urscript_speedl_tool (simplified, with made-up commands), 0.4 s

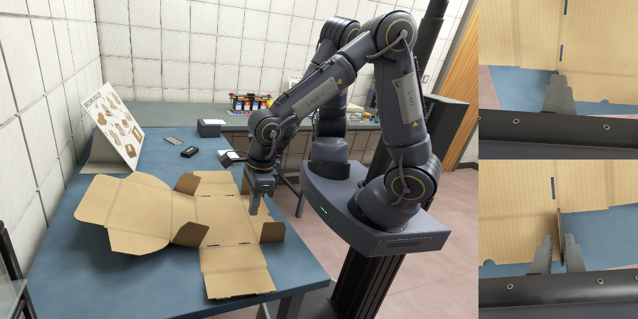R 99 461 811, -37 93 -8, -21 0 98, 15. L 77 396 554, 0 100 0, -21 0 98, 0. Base. Camera 516, 4 42 91, 99 -10 0

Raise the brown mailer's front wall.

right: speedl(in_tool([0.000, 0.000, 0.000, 0.00, 0.00, 0.00]), a=5)
right: rq_move(255)
left: speedl(in_tool([0.000, 0.000, 0.000, 0.00, 0.00, 0.00]), a=5)
left: rq_move(255)
set_base([0.000, 0.000, 0.000])
